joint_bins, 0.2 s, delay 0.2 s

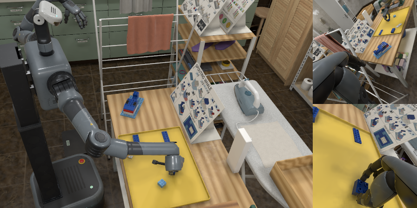R joints 9 78 -24 74 119 -53 -68, 487 -548 829, 0 0 -100, 74 67 0, 14, tips 16 26 123, 25 68 125, 6 44 74, -13 40 66. L joints -28 63 78 131 125 -106 -20, 280 410 1205, 0 0 -100, -66 75 0, 96, tips 17 13 122, 29 -106 123, 6 -107 125, -18 -107 121. Torso joints 685. Base. Camera -72 -1281 2129, 37 63 -68, 89 -44 7

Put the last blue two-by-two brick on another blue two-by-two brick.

127 131 129 131 129 128 130 0 128 128 128 128 128 128 128 128 126 128 128 127 128 128 128 128 128 128 128 255 128 128 128 128 128 128 128 128 128 128 128 128 128 128 128 128
